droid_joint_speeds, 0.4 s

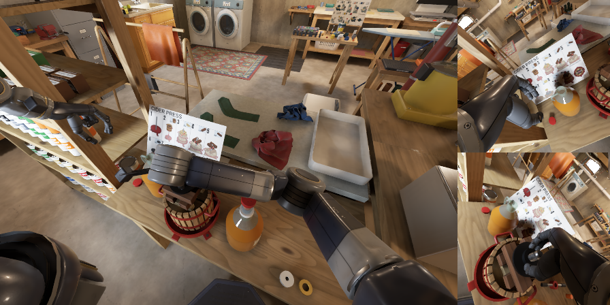R joints -20 67 -65 86 27 -99 67, 401 195 1033, 0 0 -100, 94 33 0, 34, tips 16 23 124, 24 71 125, 6 72 125, -10 43 56, -22 42 51. L joints 83 85 -68 75 103 -78 -25, 480 470 1121, -2 -14 -99, -95 30 -3, 37, tips 15 -21 124, 24 -73 126, 6 -73 125, -10 -40 66, -21 -39 60. Torso joints 633. Base. Camera 113 12 1493, 67 8 -74, 12 -99 0

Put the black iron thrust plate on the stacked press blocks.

[0.00, 0.01, -0.01, -0.01, 0.01, 0.01, 0.01, 0.63, -0.007, -0.062, 0.015, 0.004, 0.032, 0.008, -0.002, 0.032, 0.011, 0.000, 0.000, 0.000, 0.000, 0.000, 0.000, 0.00, 0.00, 0.00, 0.00, 0.00, 0.00, 0.00, 0.62, 0.000, 0.000, 0.000, 0.000, 0.000, 0.000, 0.000, 0.000, 0.000, 0.000, 0.000, 0.000, 0.000, 0.000, 0.000, -0.001, 0.000, 0.000, 0.000]
